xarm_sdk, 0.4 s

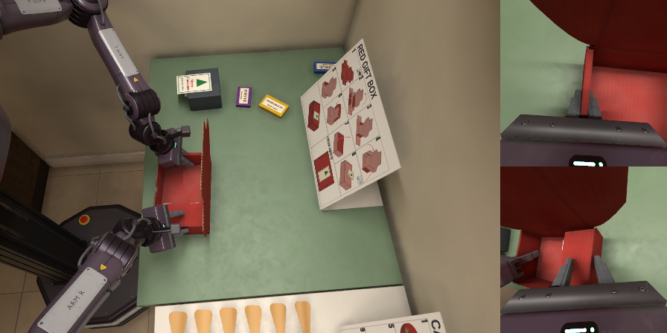R 462 -80 84, 45 39 -80, 14 -92 -37, 39. L 478 138 22, 43 -2 -90, -5 -100 0, 9. Base. Camera 625 -417 1055, 4 45 -89, 100 -9 0
right.set_servo_cartesian([462.0, -80.1, 83.9, -155.5, -27.8, -3.4])
right.set_gripper_position(302)
left.set_servo_cartesian([478.2, 138.2, 22.1, -179.8, -25.8, -3.1])
left.set_gripper_position(73)
base.move(0.0, 0.0, 0.0)

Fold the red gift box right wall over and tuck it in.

right.set_servo_cartesian([462.8, -74.8, 61.3, -167.7, -27.6, -3.3])
right.set_gripper_position(198)
left.set_servo_cartesian([480.2, 137.8, 12.4, -179.6, -28.3, -2.5])
left.set_gripper_position(60)
base.move(0.0, -0.1, 0.0)
